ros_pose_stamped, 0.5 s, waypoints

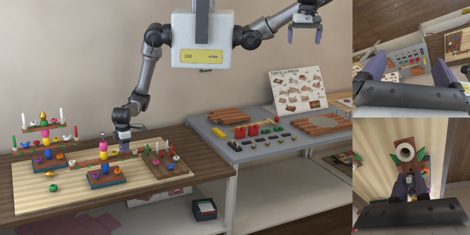R 339 -347 166, -1 2 -100, 88 48 0, 19. L 405 414 719, 0 0 -100, 0 -100 0, 94. Base. Camera 1999 90 1037, -92 -10 -39, -11 99 0
right_pose: {position: {x: 0.3387, y: -0.3472, z: 0.1657}, orientation: {x: -0.511, y: -0.860, z: -0.006, w: 0.007}}
right_gripper: {position: 0.0189}
left_pose: {position: {x: 0.4053, y: 0.4143, z: 0.7186}, orientation: {x: -1.000, y: 0.000, z: 0.000, w: 0.000}}
left_gripper: {position: 0.0940}
base: {forward: 0.0000, left: 0.0000, turn_left: 0.000}

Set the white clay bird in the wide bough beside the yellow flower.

right_pose: {position: {x: 0.3387, y: -0.3472, z: 0.1517}, orientation: {x: -0.511, y: -0.860, z: -0.006, w: 0.007}}
right_gripper: {position: 0.0136}
left_pose: {position: {x: 0.4052, y: 0.4144, z: 0.7183}, orientation: {x: -1.000, y: 0.000, z: 0.000, w: 0.000}}
base: {forward: 0.0000, left: -0.0001, turn_left: 0.000}
